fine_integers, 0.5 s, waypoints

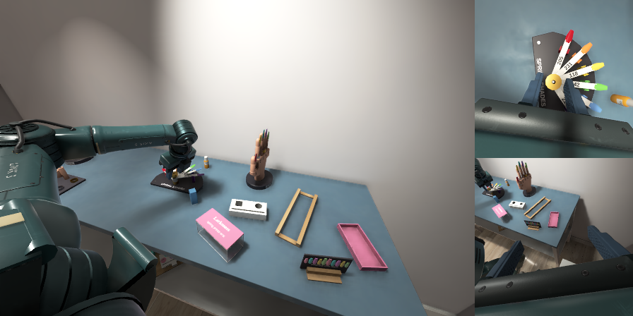R 285 -283 355, 60 57 -56, 74 -66 12, 110. L 402 545 60, 1 49 -87, 100 -1 1, 36. Base. Head 35 31. Camera 103 52 439, 70 49 -51, 57 -82 0
28473,-28318,35508,-22876,-11126,-12932,11000,40220,54509,5974,-19490,-19317,-5126,3632,0,0,0,6099,5385

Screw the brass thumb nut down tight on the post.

28477,-28308,35511,-22876,-11129,-12933,11000,40197,54728,5960,-12930,-26214,-1758,3632,-9,6,2,6097,5385
